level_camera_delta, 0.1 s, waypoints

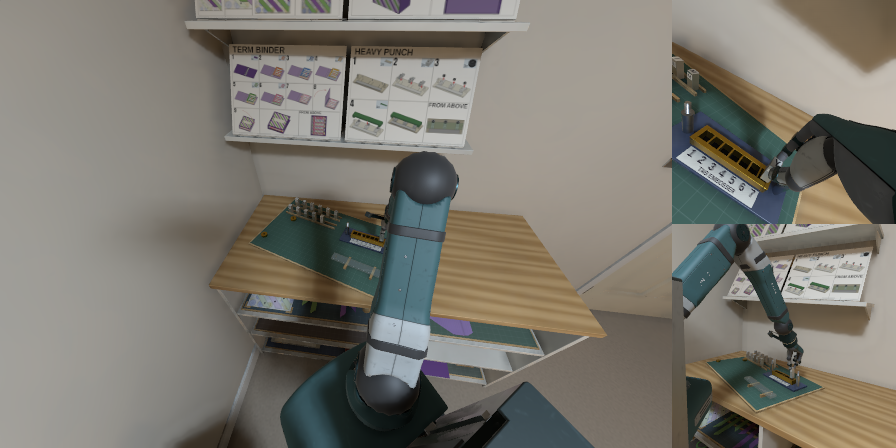R 197 666 657, -14 99 4, 41 3 91, 3, tips 16 35 124, 16 61 125, 7 45 63. Base. Head -30 43. Camera 770, 0 69 73, 100 0 0

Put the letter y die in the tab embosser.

R499507502500499499497t501510497i501490497m500500500 B500500500 E501500
